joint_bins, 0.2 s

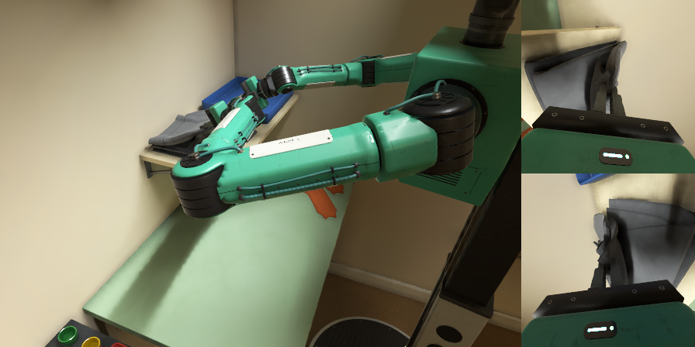R joints 65 36 -73 100 27 -50 -31, 745 -85 466, 79 34 -51, -52 -9 -85, 9. L joints 74 37 -88 108 18 -66 -2, 709 107 466, 85 -11 -51, 52 9 85, 8. Torso joints 933. Base. Camera 63 836 953, 43 -71 -56, -85 -53 2

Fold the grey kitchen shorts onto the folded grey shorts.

121 131 129 134 116 130 134 12 123 128 126 132 118 125 132 10 128 128 128 128
